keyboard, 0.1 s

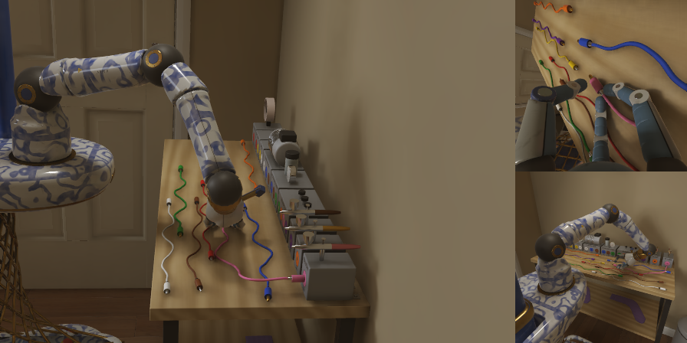R -40 643 1369, 0 64 77, -2 77 -64, 23, tips 0 -32 146, 12 5 146, -11 6 146. Base. Camera 660, 2 35 94, 100 -6 0

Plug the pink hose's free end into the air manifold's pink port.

> z3 index 0 2 0 middle -1 1 1
